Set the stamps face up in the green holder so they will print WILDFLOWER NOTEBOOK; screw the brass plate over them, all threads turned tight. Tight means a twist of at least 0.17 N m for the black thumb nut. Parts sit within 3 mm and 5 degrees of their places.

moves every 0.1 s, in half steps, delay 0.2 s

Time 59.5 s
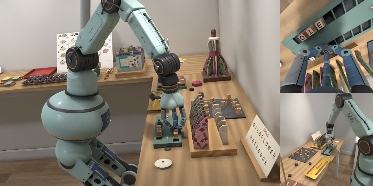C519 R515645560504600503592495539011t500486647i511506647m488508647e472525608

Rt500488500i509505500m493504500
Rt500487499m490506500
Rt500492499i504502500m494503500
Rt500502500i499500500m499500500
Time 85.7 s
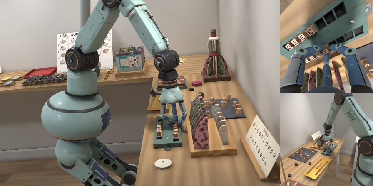C519 R516645572504600498592497540023t500480646i517510646m483510647e472520616

R500472503
R499464520500504500500
R499464546500508503500
R507476580499514502500
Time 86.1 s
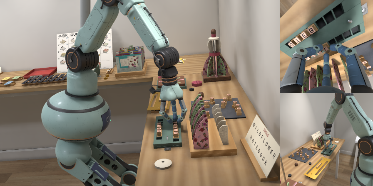C519 R516642572504600498592497540023t500481647i517510646m483510647e471518617

R517492606499522502500
R532498603499526502500
R547500582499528502500
R567502551499528502500
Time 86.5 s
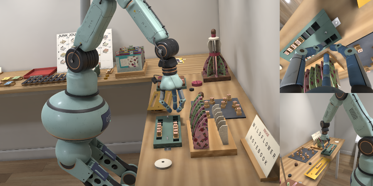C519 R518637591503600497596498527023t500481647i517510646m483510647e469512627

R583502521499528502500
R598502489499528502500
R606504464497526500500
R589510459498520499500
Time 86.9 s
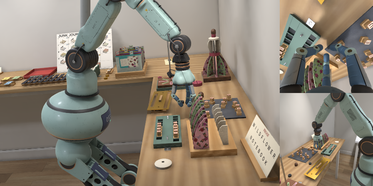C519 R534637599500600494600500507023t500481647i517510646m483510647e475515632

R564514465498514499500
R532510479
hold
hold
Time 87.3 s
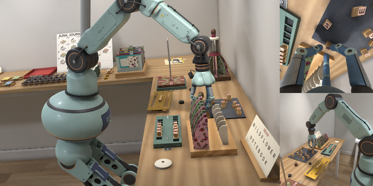C519 R551639592499600493600501493022t500481647i517510646m483510647e486527627

hold
R500516500
R500530500500498500500
R500530500
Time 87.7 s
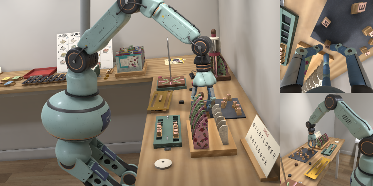C519 R551639591499600493600500493022t500481647i517510646m483510647e487528627

R500520500
R500510500
hold
hold
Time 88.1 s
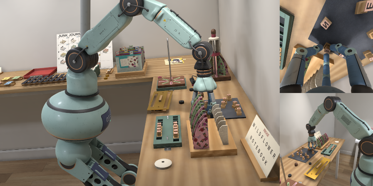C519 R551645591499600493600500494022t500481647i517510646m483510647e489531626

Rt500508500i495497500m505497500
hold
hold
Rt500502500i497498500m503498500
Ri495498500m505497499
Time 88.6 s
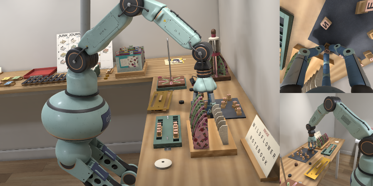C519 R551645591500600493600500494015t500486647i514508647m486508647e489531626

Ri493497499m507497498
Ri492497498m509496497
Ri491497496m510497495
Rt500502499i491497494m511498494
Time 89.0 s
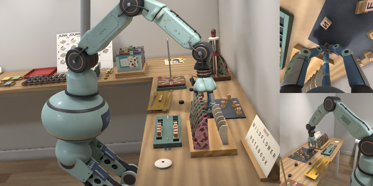C519 R551645591500600493600500494012t500488647i513507648m486507648e489531626

hold
hold
hold
R500486500
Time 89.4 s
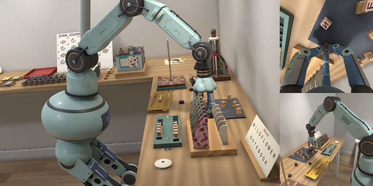C519 R551645591499600493600500494011t500488647i513506647m488506647e489531626

R500470500
R494458501500498500500
R479452504500492500500
R437464505502478501500
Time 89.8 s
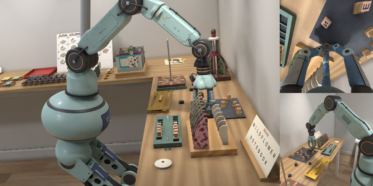C519 R551641591500600493600500494011t500488647i513506647m488506646e488529626

R394480507502462501500
R369492500502448501500
R367498490502440501500
R383500473502436501500
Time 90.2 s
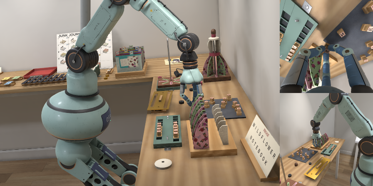C519 R538635592500600494599500510011t500488647i513506647m488506646e478519629

R402500459502436501500
R424500441502436501500
R445500428502436501500
R468500410500436500500
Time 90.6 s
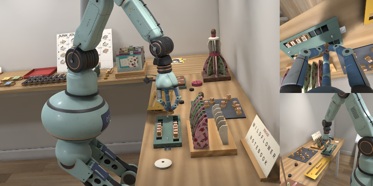C519 R511635586504600496581499559011t500488647i513506647m488506646e465509628

R488502393498436499500
R511502378497436500500
R529502369498438499500
R538506376497446497500
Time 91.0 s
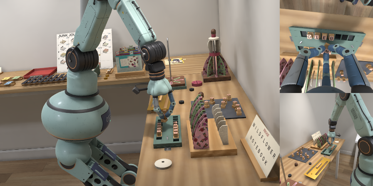C519 R505635565506600499546499589011t500488647i513506647m488506646e463512619

R538512399497458497500
R525520443497476497500
R510526478
R503518497
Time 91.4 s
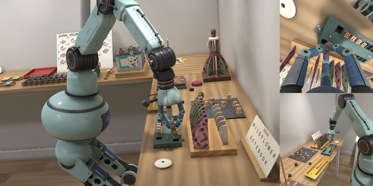C519 R512636543506600500513499599011t500488647i513506647m488506646e468525603

hold
hold
hold
R497506500499500504500
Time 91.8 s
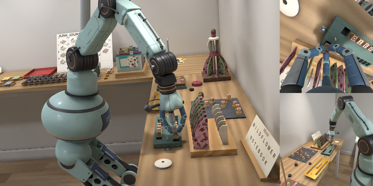C519 R513639540507600499510500600011t500488647i513506647m488506646e469528600

R497514500497500507500
R502516501
R504512501
R502510501
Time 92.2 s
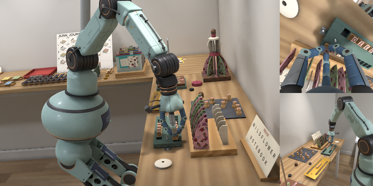C519 R513641540504600498510502600011t500488647i513506647m488506646e470529600

R500510500
R500512500
R500512500
hold
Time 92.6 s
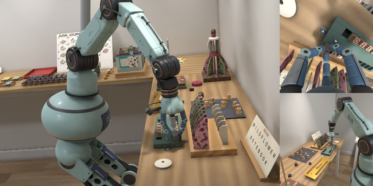C519 R513643540504600498510502600011t500488647i513506647m488506646e471530600

R500502500
hold
hold
Rt500488500i506503500m492505500
Rt500489498i509505500m492505499
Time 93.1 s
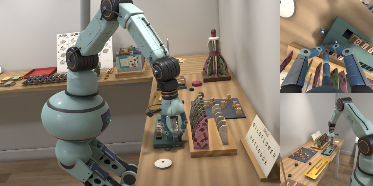C519 R513645540504600498510502600011t500488647i513506647m488506646e472531599

Rt500489497i509505499m492505498
Rt500497500i505503500m495503500
Rt500502501i498500500m500500501
Rt500504502i494499502m503499502
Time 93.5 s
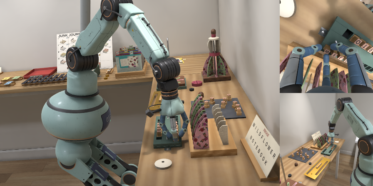C519 R513645540504600498510502600027t500478645i520510646m482510645e472531599

Ri491497501
Ri496499500
Ri500500499
hold
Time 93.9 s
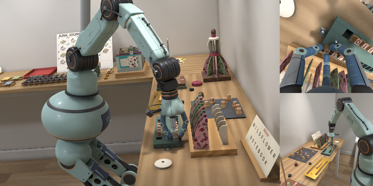C519 R513645540504600498510502600022t500480646i515509647m482510647e472531599

hold
hold
R500486500
R500470503
R499456520
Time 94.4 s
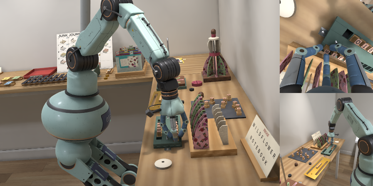C519 R513645540504600498510502600022t500480647i516510646m483510647e472531599

R499446543502498501500
R503450582
R510462616500496503500
R518478630500494503500
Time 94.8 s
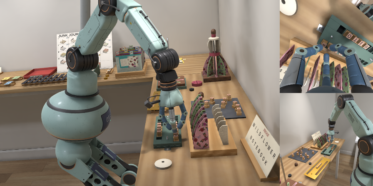C519 R513636545504600498509502600022t500480647i516510646m483510647e469525605

R526492627502494501500
R537500617502494501500
R545502603502494501500
R557502592503494503500
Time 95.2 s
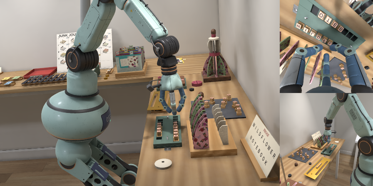C519 R516631571503600498506502600022t500480647i516510646m483510647e467514621

R566500581503494503500
R574500567502494501500
R584500558502494501500
R594502545503494500500
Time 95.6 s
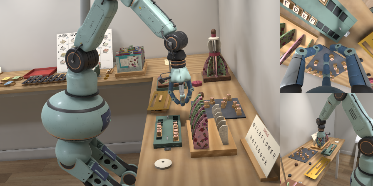C519 R528631591501600498501502600022t500480647i516510646m483510647e471513629

R605502536503494500500
R613502522500494500500
R622506511500494500500
R629522499501494498500
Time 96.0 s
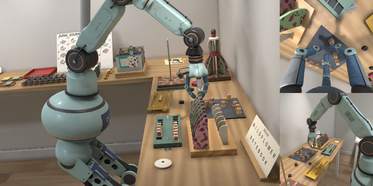C519 R548631602500600499497501600022t500480647i516510646m483510647e482521631

R634538490501494498500
R608542487501496498500
R573536487501498498500
R535520492
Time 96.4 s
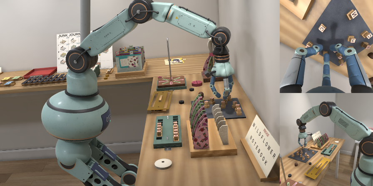C519 R576635602499600500492500600022t500480647i516510646m483510647e499543629

R511508496
hold
hold
R498512499
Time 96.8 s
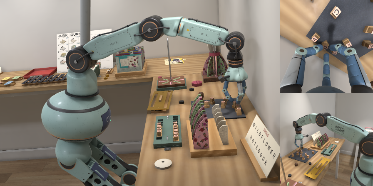C519 R586640601500600500492500600022t500480647i516510646m483510647e505559627

R498524499
R500526500
R500520500
R500512500
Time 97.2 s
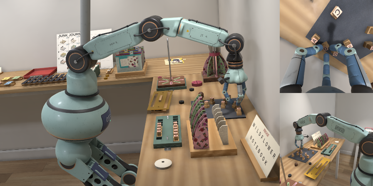C519 R585642601500600500492500600022t500480647i516510646m483510647e505559627

hold
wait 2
Rt500506500i494496500m505497500
hold
hold
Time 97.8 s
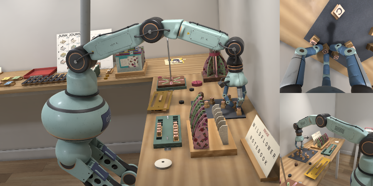C519 R585645601500600500492500600022t500480647i516510646m483510647e506560627

Rt500503500m504498499
Rt500504499m505496498
Rt500505499m506494498
Rt500506498m507493497
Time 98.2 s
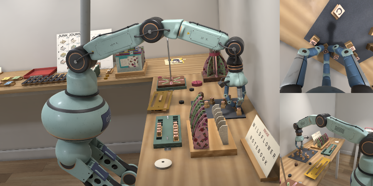C519 R585645601500600500492500600013t500485647i511506646m486509647e506560627

Rt500506497m508491496
Rt500507496m508490494
hold
hold
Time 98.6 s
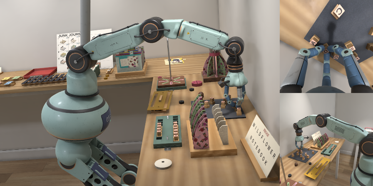C519 R585645601500600500492500600011t500486647i511506647m488508648e506560627

hold
R500486500
R500470500500502500500
R496456499
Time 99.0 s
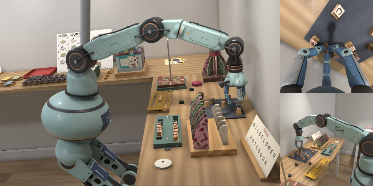C519 R585645601500600500492500600011t500486647i511506647m488508647e506560627

R486452499500506500500
R454464499500518500500
R420482500499532502500
R393492496499542502500
